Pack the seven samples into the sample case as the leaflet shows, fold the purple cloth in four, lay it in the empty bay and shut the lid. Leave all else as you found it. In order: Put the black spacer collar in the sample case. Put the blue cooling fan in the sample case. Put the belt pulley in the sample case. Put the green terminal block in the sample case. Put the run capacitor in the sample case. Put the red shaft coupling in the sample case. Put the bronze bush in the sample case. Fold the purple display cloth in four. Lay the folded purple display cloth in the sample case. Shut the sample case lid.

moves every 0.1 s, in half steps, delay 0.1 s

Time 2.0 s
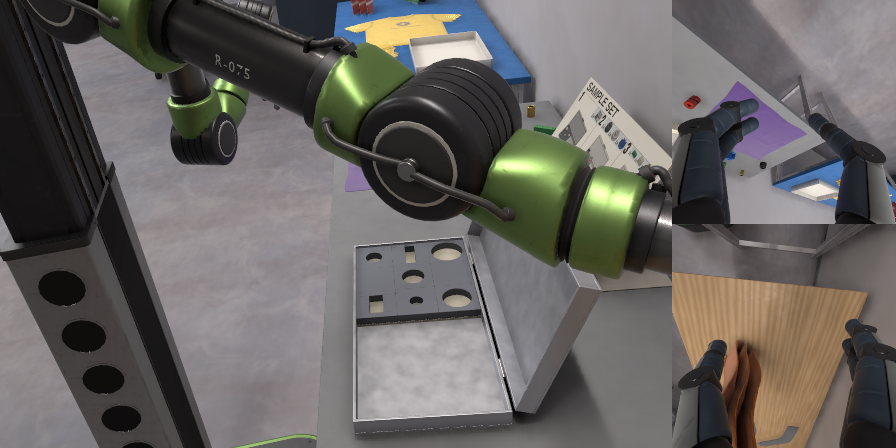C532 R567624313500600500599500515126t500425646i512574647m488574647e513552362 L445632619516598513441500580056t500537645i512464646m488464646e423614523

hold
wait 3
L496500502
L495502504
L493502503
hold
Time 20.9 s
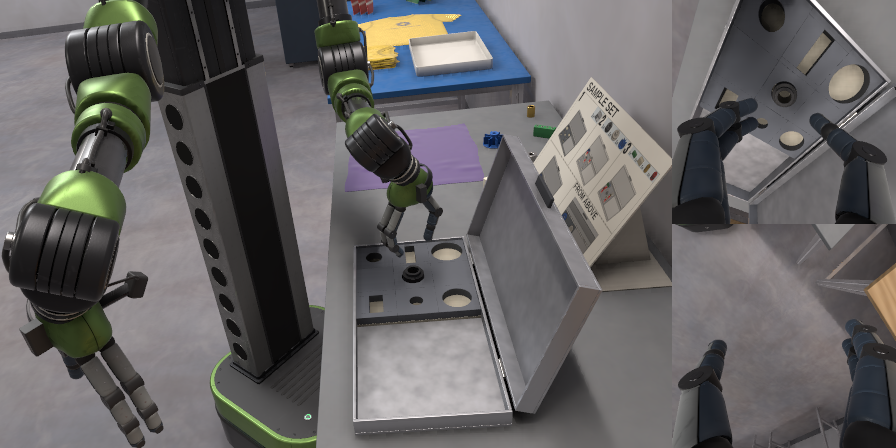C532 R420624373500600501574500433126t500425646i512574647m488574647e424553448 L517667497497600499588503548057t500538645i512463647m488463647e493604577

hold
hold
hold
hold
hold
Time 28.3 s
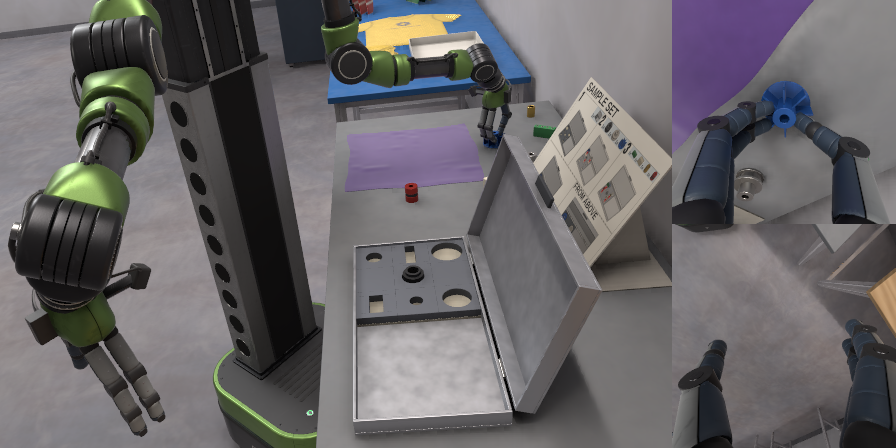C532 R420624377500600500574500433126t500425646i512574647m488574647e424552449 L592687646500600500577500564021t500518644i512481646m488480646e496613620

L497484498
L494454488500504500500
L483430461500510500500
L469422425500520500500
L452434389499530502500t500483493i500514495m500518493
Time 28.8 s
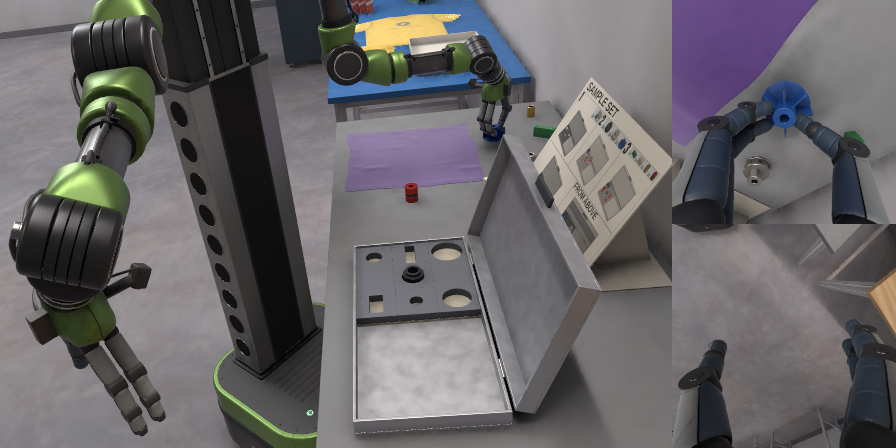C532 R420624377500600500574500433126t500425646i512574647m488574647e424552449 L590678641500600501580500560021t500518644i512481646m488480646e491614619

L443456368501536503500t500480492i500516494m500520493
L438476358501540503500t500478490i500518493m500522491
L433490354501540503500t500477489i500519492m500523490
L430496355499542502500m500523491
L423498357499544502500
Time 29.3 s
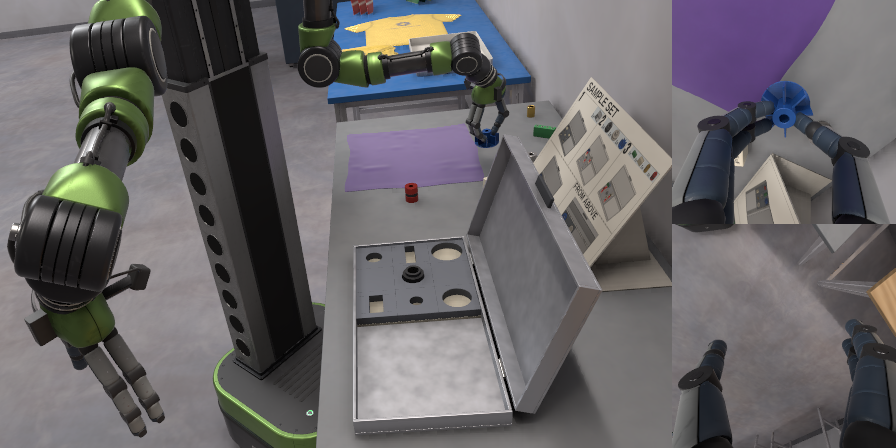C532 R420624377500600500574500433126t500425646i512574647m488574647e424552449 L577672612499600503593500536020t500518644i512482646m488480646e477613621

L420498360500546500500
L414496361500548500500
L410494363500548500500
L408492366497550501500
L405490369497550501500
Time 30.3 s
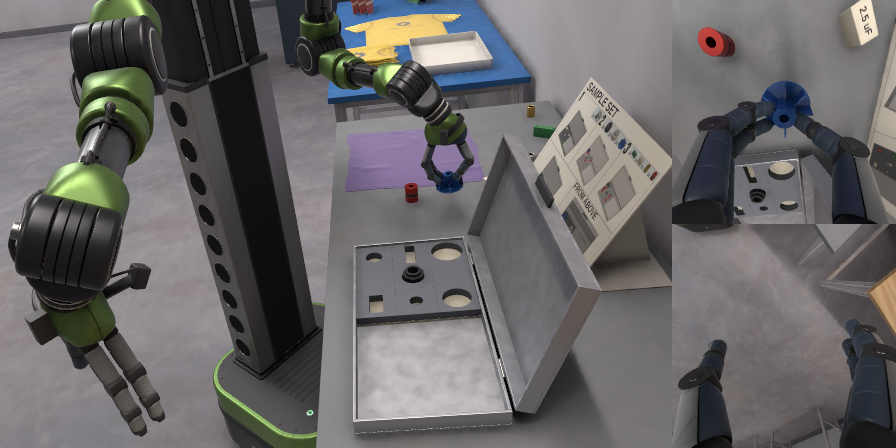C532 R420624377500600500574500433126t500425646i512574647m488574647e424552449 L542668554503600503594498467020t500518644i512482646m488480646e481612634

L455490343499548509500
L474494341500544510500
L487508350500540510500
L495530370500534510500
L498546404500526507500
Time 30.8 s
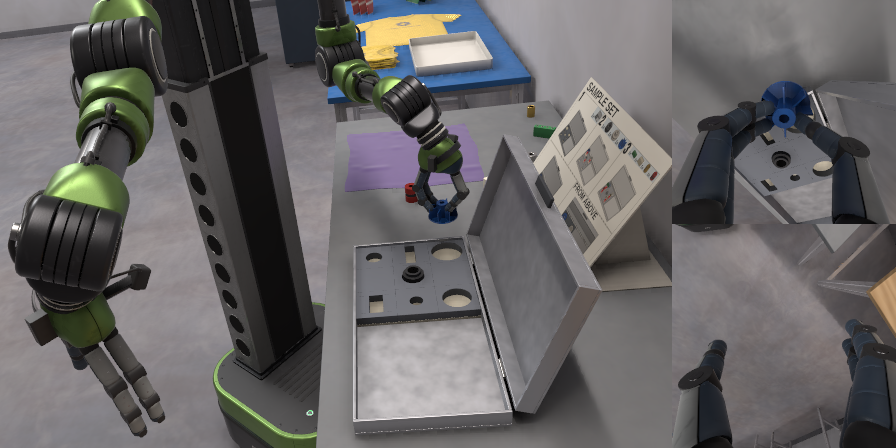C532 R420624376500600500574500433126t500425646i512574647m488574647e424552450 L536669522498600505580504440020t500518644i512482646m488480646e492613612

L499554441
L499544473498508503500t500478490m500524490
L500528493
hold
Lt500483494i500515495m500520493
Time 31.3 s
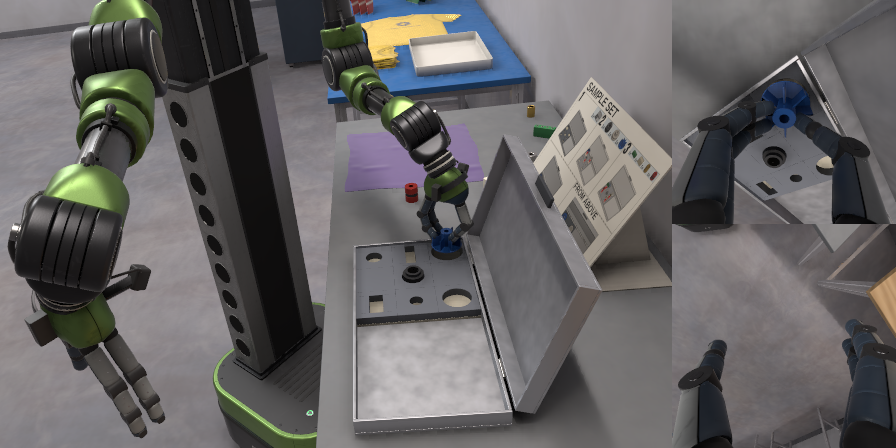C532 R420624377500600500574500433126t500425646i512574647m488574647e424552450 L535677514496600505575506434020t500518644i512482646m488480646e495612605

Lt500486495i500512495m500518493
hold
Lt500485495i500512496
hold
hold
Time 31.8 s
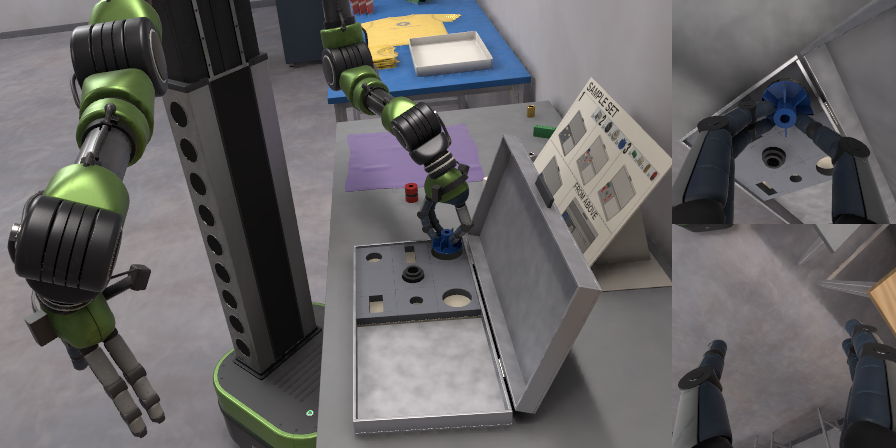C532 R420624376500600500574500433126t500425646i512574647m488574647e424552450 L536677514496600504575506434021t500519644i512482646m488480646e495612605

hold
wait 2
L499500502497500498500
L498502503495500497500
L498506503495500497500
L498508503495500497500
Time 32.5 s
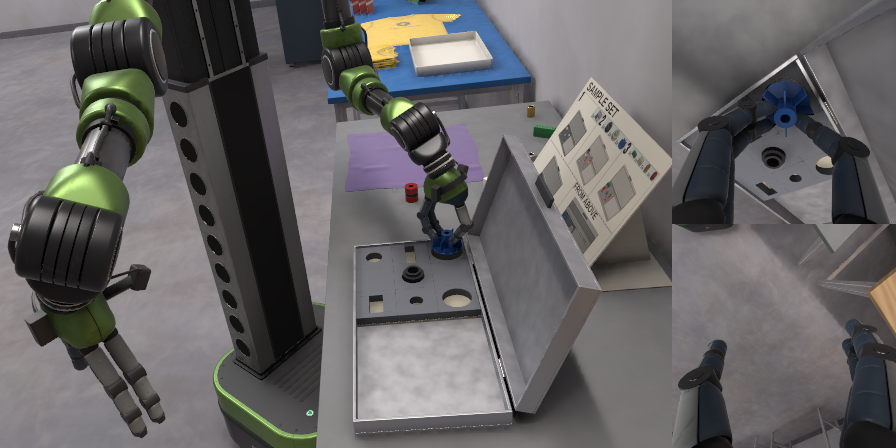C532 R420624376500600500574500433126t500425646i512574647m488574647e424552450 L535678514497600502575504434021t500519644i512482646m488480646e494613606

L498512503
L499514504
L499514504
L501514503
L499512502
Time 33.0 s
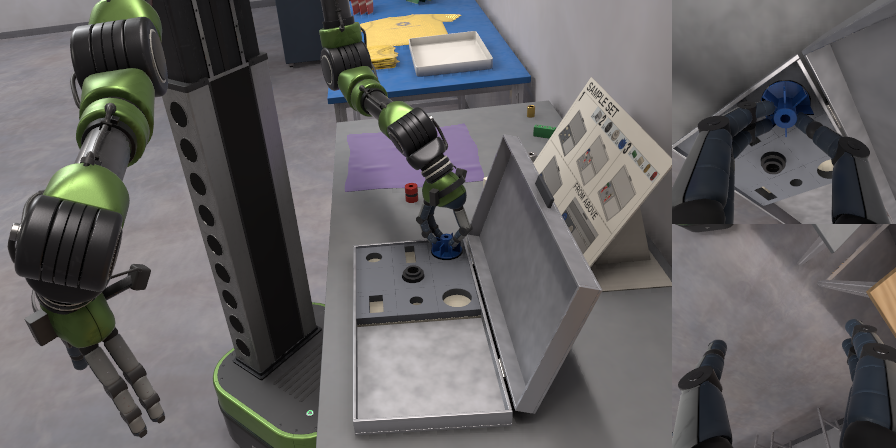C532 R420624377500600500574500433126t500425646i512574647m488574647e424552450 L535681514498600501575502434021t500519644i512482646m488480646e494613606

L499512502
L501512503
L501512503t500487495i500509497m500514495
L501508503t500495498i500504499m500505498
Lt500501500i500499500m500499500
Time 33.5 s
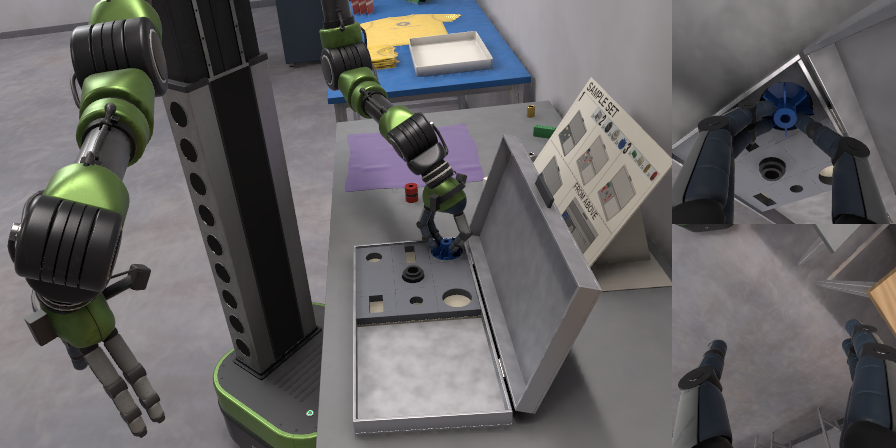C532 R420624377500600500574500433126t500425646i512574647m488574647e424552450 L535683514498600501575502434021t500519644i512482646m488480646e494613606

Lt500502500i500498500m500498500
Lt500503500i500497500m500497500
Lt500504500i500496500m500496500
Lt500511500i500489500m500491500
Lt500513501
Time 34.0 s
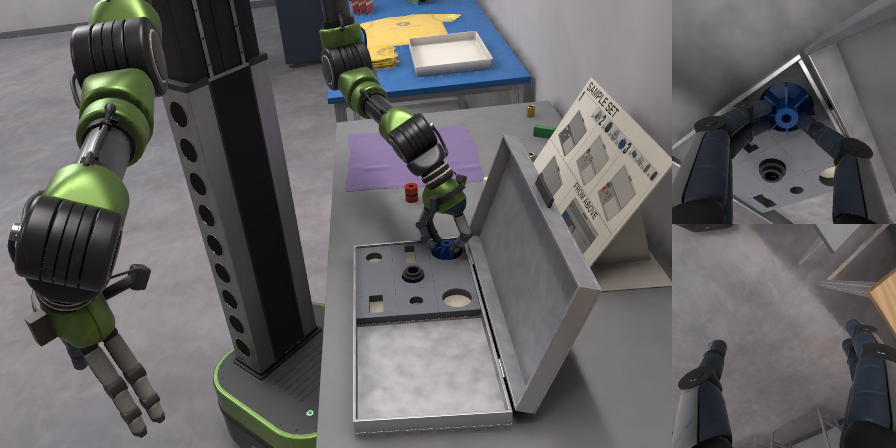C532 R420624377500600500574500433126t500425646i512574647m488574647e424552450 L535684514498600501575502434031t500524644i512476646m488475646e494613606

Lt500513501
Lt500506501i500497501
Lt500500501
hold
Lt500497500m500500501
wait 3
L500468510498498499500t500498499i500502499m500502499
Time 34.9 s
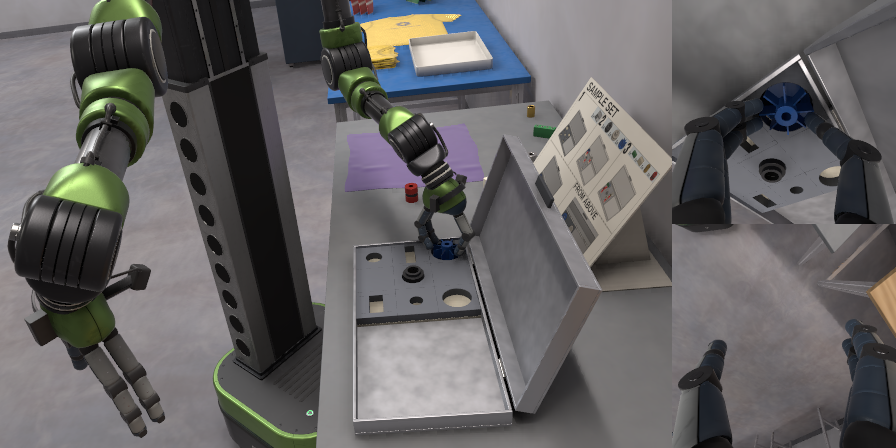C532 R420624377500600500574500433126t500425646i512574647m488574647e424552450 L535684514498600501575502434046t500532646i512469647m488469647e494613606

L500438524498494499500t500494499i500505499m500505499
L500418563496488495500t500498500i500502500m500502500
L502424606496480492500t500494499i500505499m500505499
L512448642497474491500t500502500i500499500m500499500
L526474656497468491500
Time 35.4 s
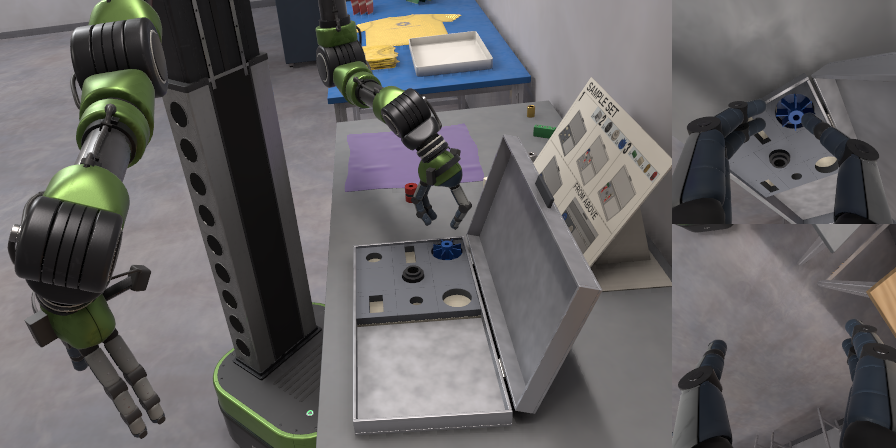C532 R420624376500600500574500433126t500425646i512574647m488574647e424552450 L536670528502600498581497441036t500527645i512473646m488473646e489614620

L551494654497464493500t500503501i500497501
L575502644498462496500t500502501
L601506632500462500500
L615506623502462501500
L624508617502462504500
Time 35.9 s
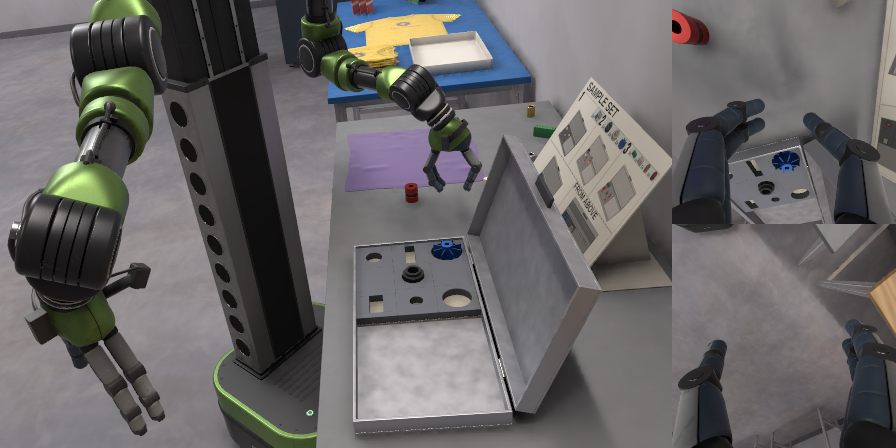C532 R420624377500600500574500433126t500425646i512574647m488574647e424552449 L551670558504600498593495464043t500531646i512471647m488471646e479612632

L625506615502464504500
L626504616501464503500
L624500620501462503500
L623498621501462503500
L621496624502460501500
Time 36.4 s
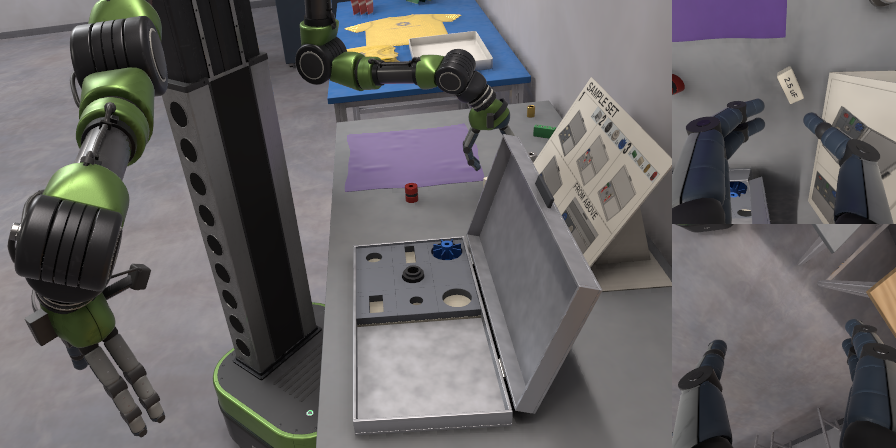C532 R420624377500600500574500433126t500425646i512574647m488574647e424552449 L577671581501600498600499491043t500531646i512471647m488471646e482613623

L617496627502460501500
L612498626503460499500
L604504618503464499500
L591512604503470499500
L566524577502478501500
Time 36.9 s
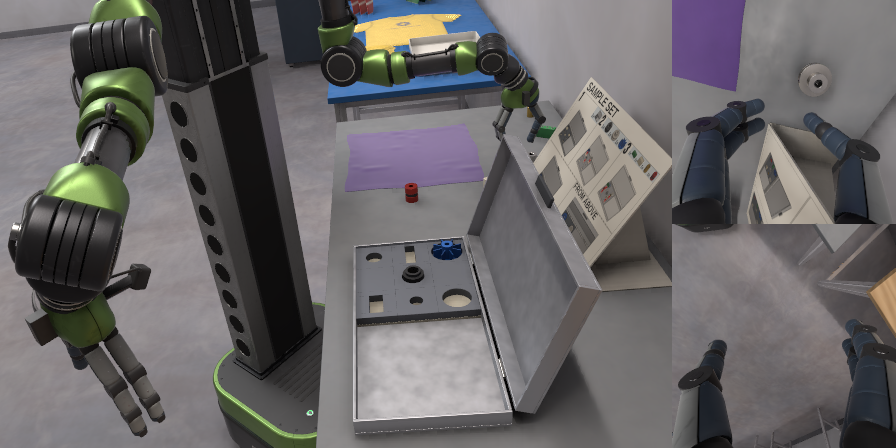C532 R420624377500600500574500433126t500425646i512574647m488574647e424552449 L599671606500600499598500517043t500531646i512471647m488471646e496613618

L544530549502486501500
L522524525
L509512511501496498500
hold
hold
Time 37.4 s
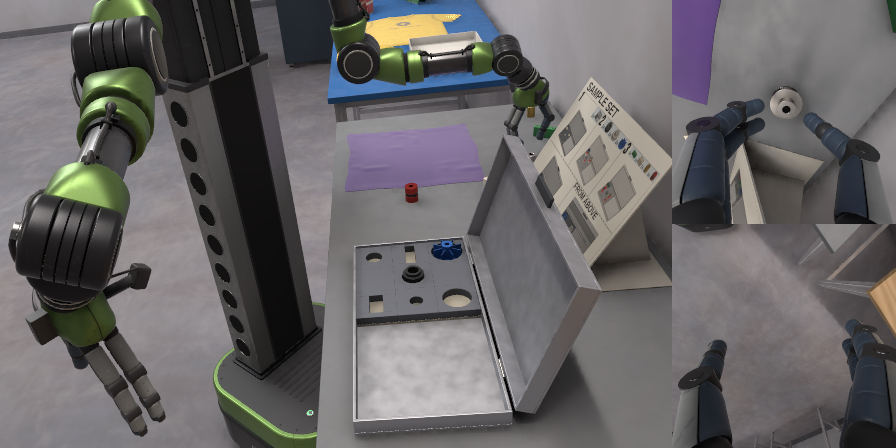C532 R420624377500600500574500433126t500425646i512574647m488574647e424552449 L605675612500600500597500524043t500531646i512471647m488471646e502613618

hold
hold
L508516496
L515534489
L515548489
L509550494t500497500i500503500m500502501
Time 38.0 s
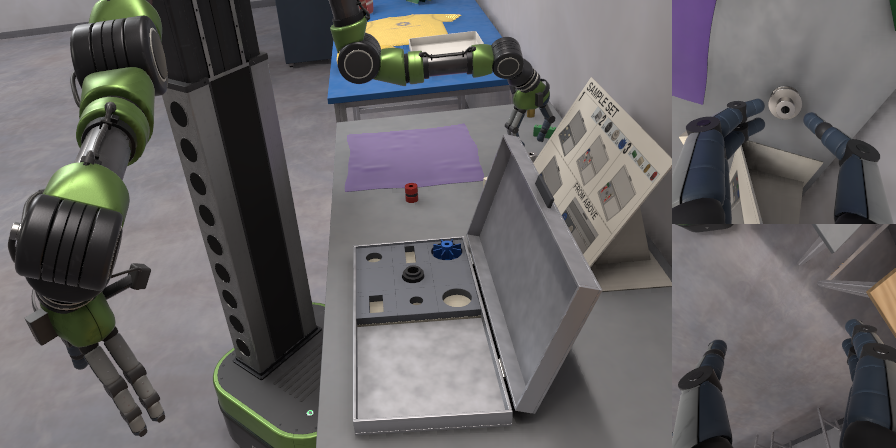C532 R420624377500600500574500433126t500425646i512574647m488574647e424552449 L605678611500600500597500524043t500531646i512471647m488471646e503613617

L503544499500500500500t500493499i500505499m500504500
L498536503t500497500i500503500m500502500
L498522503t500492498i500507499m500506499
Lt500501500i500500501m500500501
Li500499500m500499500
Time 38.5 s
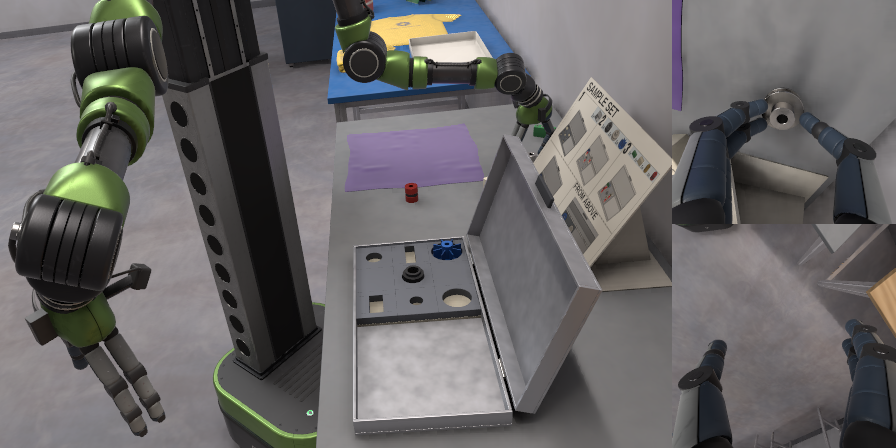C532 R420624377500600500574500433126t500425646i512574647m488574647e424552450 L606687610500600500597500524031t500524645i512476646m488475646e506612617

Lt500498501i500503500m500503500
Lt500492501i500505500m500505500
Lt500491500i500505500m500505500
Lt500495500i500505500m500505500
Lt500498499i500501500m500501500
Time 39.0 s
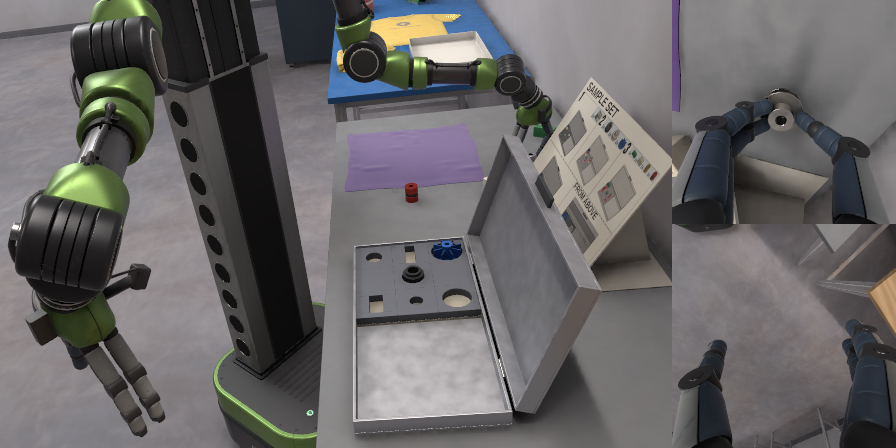C532 R420624377500600500574500433126t500425646i512574647m488574647e424552449 L607687610500600500597500524025t500521646i512479647m488479647e506612617

Lt500488495i500509497m500509497
Lt500478490i500517494m500516494
Lt500472485i500522491m500522491
Lt500475488
Lt500476488
Li500521491m500522491
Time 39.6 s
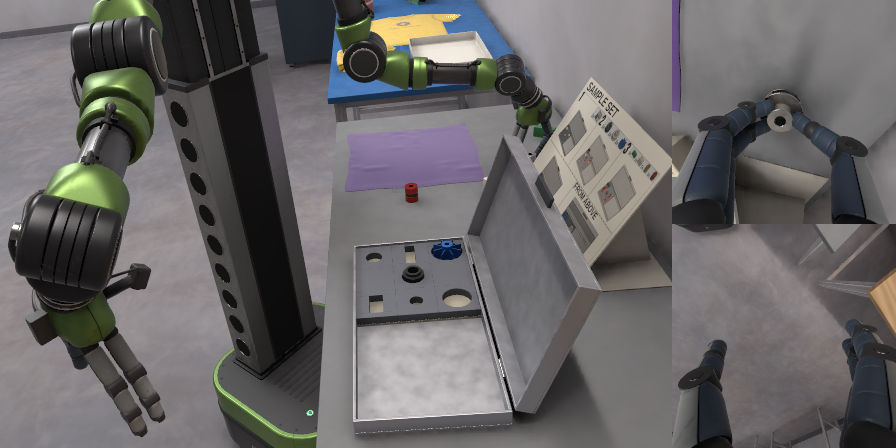C532 R420624377500600500574500433126t500425646i512574647m488574647e424552449 L606687610500600500597500524018t500516643i512481646m488481646e506612617

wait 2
L493468495500502500500
L483440483501506498500
L456418455499514497500
L428420428499520497500
L406438404498526496500
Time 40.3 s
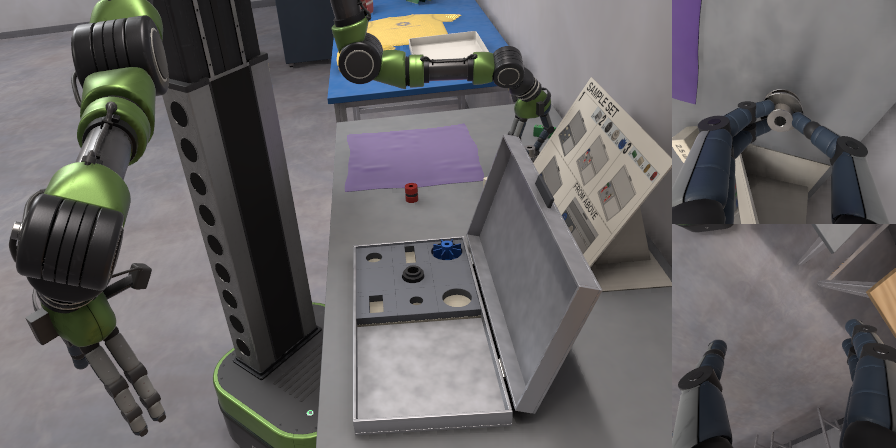C532 R420624377500600500574500433126t500425646i512574647m488574647e424552450 L603677606501600500598499519018t500516643i512481646m488481646e498613617

L395458391499530494500
L389478387498534496500
L385488385498534496500
L385492385498536496500
L384492386498536496500
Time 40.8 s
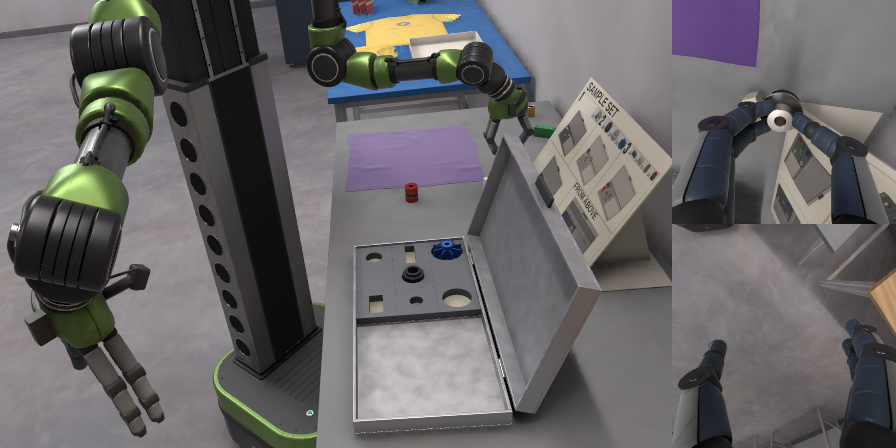C532 R420624377500600500574500433126t500425646i512574647m488574647e424552449 L581670582505600500600495497018t500516643i512481646m488481646e482613623

L383490388498538496500
L380488388498540499500
L380486388498542499500t500477489
L380486388499542497500
L385486385499542497500
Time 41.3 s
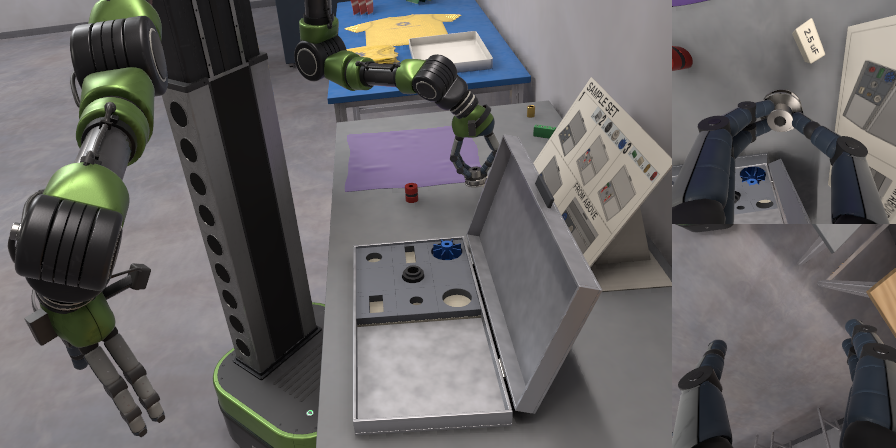C532 R420624377500600500574500433126t500425646i512574647m488574647e424552450 L557667559508600498595492470018t500516643i512481646m488481646e480612631

L394488379500542500500
L409488367501540503500
L425490356502538504500
L446492346501536506500
L462494340503534507500
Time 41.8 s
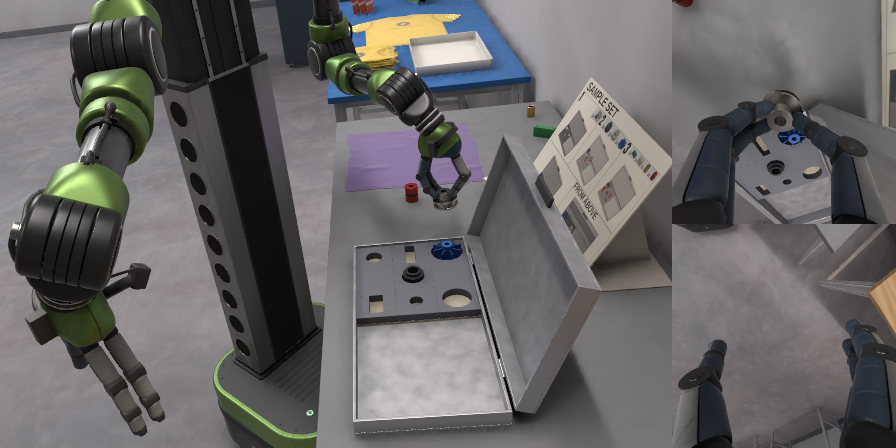C532 R420624377500600500574500433126t500425646i512574647m488574647e424552450 L537665532507600498583492444018t500516643i512481646m488481646e489614621

L480498338503530507500
L493500337504526508500
L502506339504524508500
L506514344504522508500
L506530358503520507500
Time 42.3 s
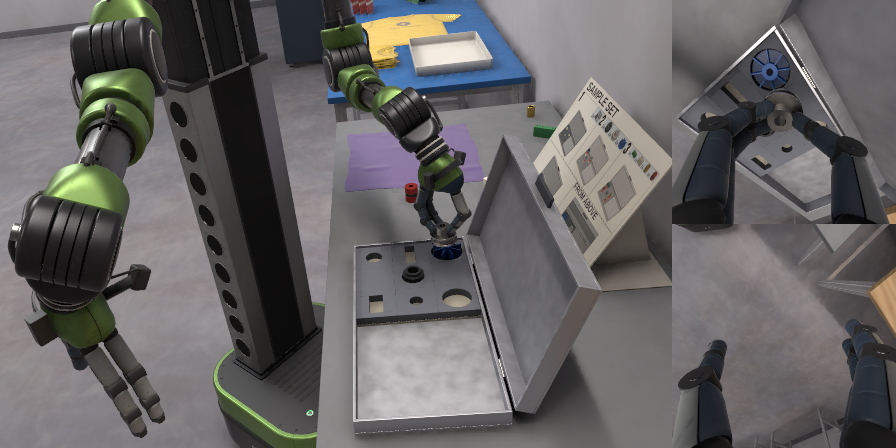C532 R420624376500600500574500433126t500425646i512574647m488574647e424552450 L534666501503600500571498429018t500516643i512481646m488481646e496611597

L504542381503516507500
L504550420501512506500
L502548455t500478490i500522491
L501534484
hold
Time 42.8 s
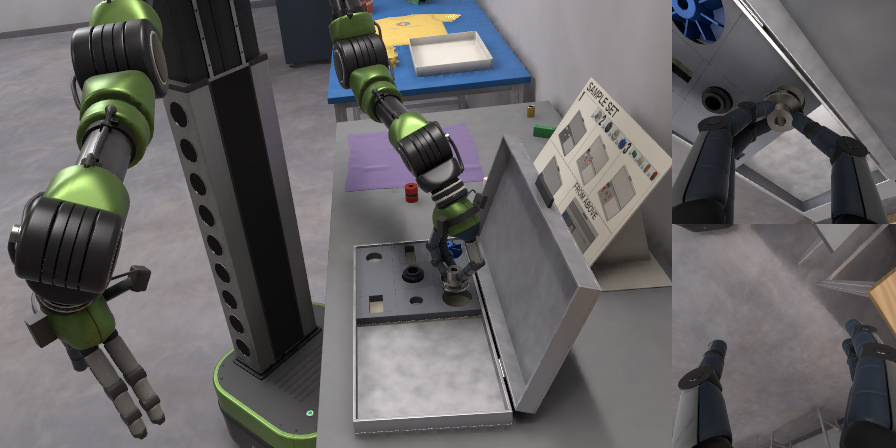C532 R420624376500600500574500433126t500425646i512574647m488574647e424553450 L535675477498600503562503422018t500516644i512482646m488481646e503600571

L501502503498500499500
L501498503
hold
hold
hold
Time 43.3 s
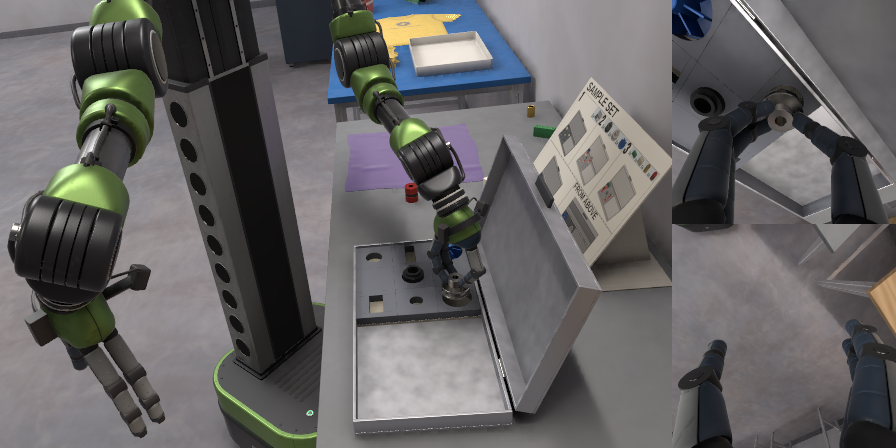C532 R420624376500600500574500433126t500425646i512574647m488574647e424553450 L535677477499600502562503422018t500516644i512482646m488481646e503599571

hold
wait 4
L502500501
L502502501
L503506499499500502500
L502508501
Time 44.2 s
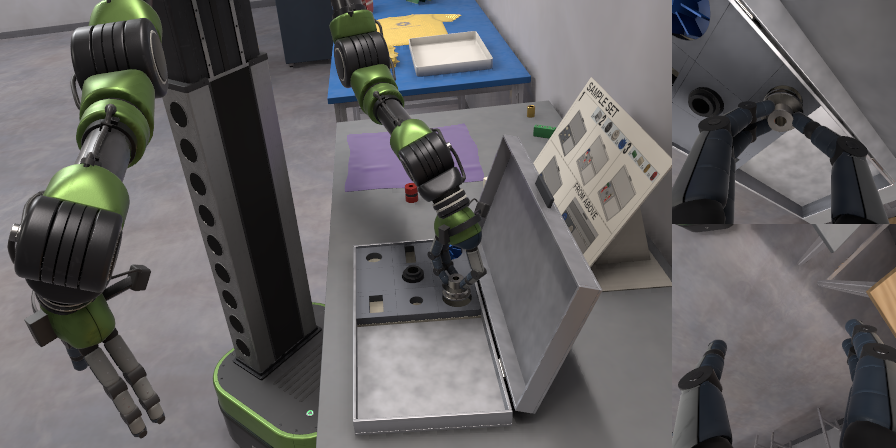C532 R420624376500600500574500433126t500425646i512574647m488574647e424553450 L535677477499600502562503422018t500516644i512482646m488481646e503599570

L501510503
L501512503
L501512503
L499512504
L498512503
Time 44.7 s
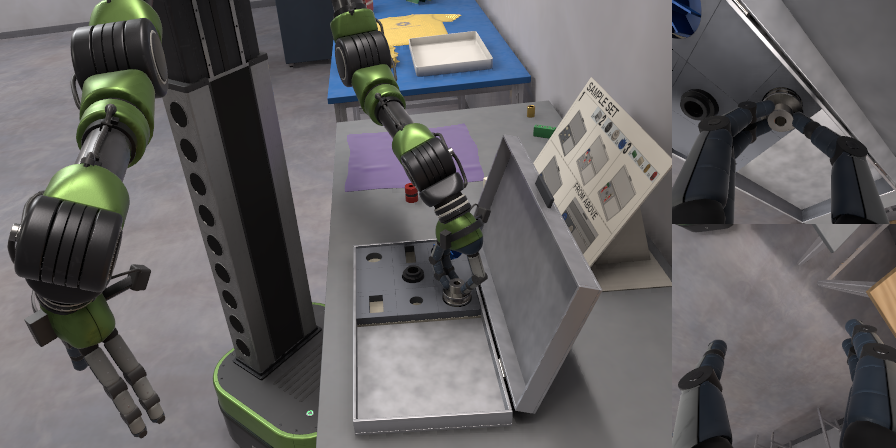C532 R420624376500600500574500433126t500425646i512574647m488574647e424553450 L535680476498600502562503422018t500516644i512482646m488481646e503598569

L498512503
L499512502
L501512503
L501510503
L501506503
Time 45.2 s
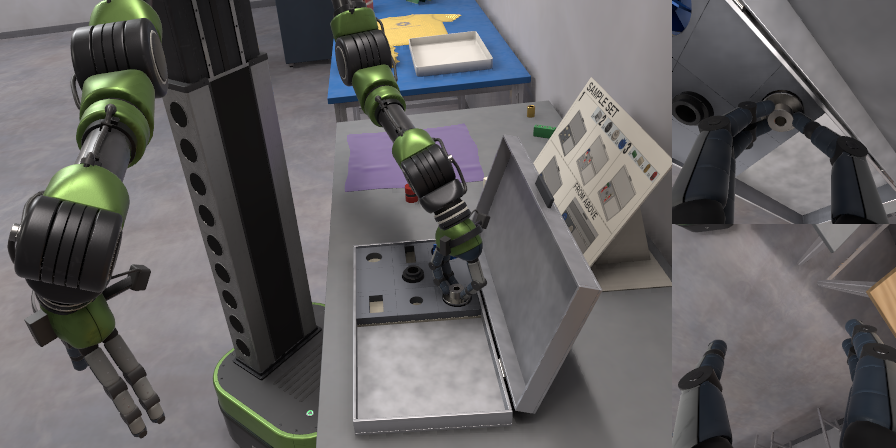C532 R420624376500600500574500433126t500425646i512574647m488574647e424553450 L535684476498600502562503422018t500516644i512482646m488481646e504597568

hold
hold
L499498504t500478490m500522490
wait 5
L499496504
hold
hold
